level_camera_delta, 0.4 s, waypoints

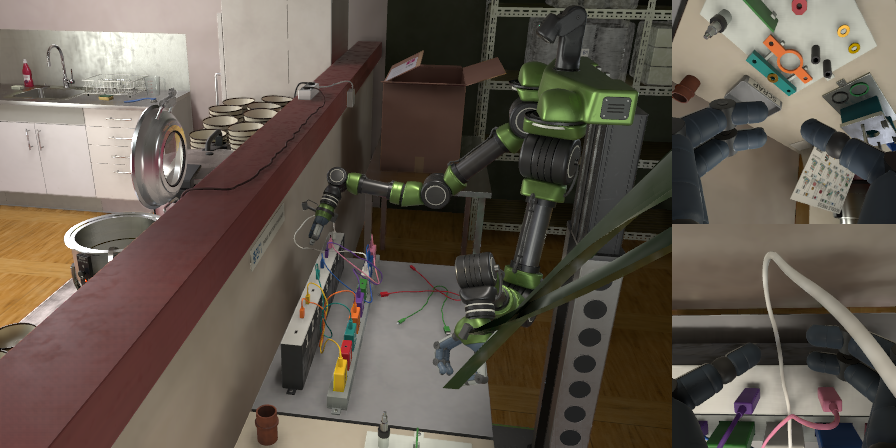R -78 908 1984, -37 93 3, 9 0 100, 34, tips 0 -26 130, 12 25 131, -12 25 131. L 246 805 1067, -40 91 -14, 52 9 -85, 25, tips 0 21 129, 12 -20 131, -12 -20 130. Base. Camera 1097, 0 39 92, 100 -1 0

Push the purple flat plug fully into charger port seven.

R510491465506499534501t500500500i500500500m500501500 L500500500500500500501t500500500i500500500m500500500 B500500500
